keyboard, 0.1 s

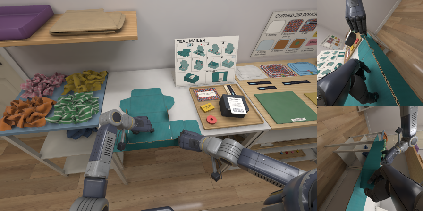R 128 619 336, 5 74 67, -100 1 7, 4, tips 15 32 124, 16 60 125, 6 44 74, -10 40 66, -22 39 60. L -74 653 394, -3 96 29, -99 2 -14, 42, tips 12 -6 124, 14 -83 125, 7 -44 75, -10 -40 66, -21 -39 60. Base. Head -7 49. Camera 1489, 0 75 66, 100 0 0

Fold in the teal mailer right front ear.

R> a8 r2 w7 k3 L> x15 thumb 1 -1 0
